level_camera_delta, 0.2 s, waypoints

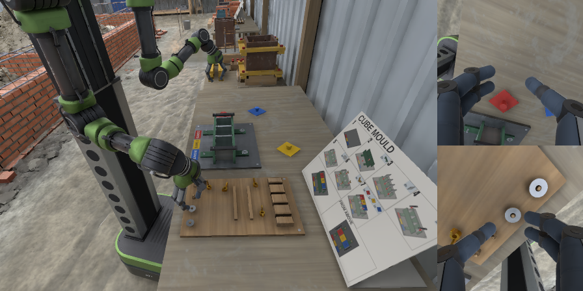R -122 587 490, -2 100 -2, -71 -2 -71, 36, tips 0 -27 145, 12 26 146, -12 26 146. L -41 487 1288, 0 100 0, 97 0 25, 39, tips 0 29 145, 12 -27 147, -12 -28 147. Base. Camera 1500, -3 60 80, 100 6 0

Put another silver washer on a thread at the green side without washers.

R497502494499501501501t500500500i500500500m500501500 L500500500t500501500i500500500m500500500 B500500500
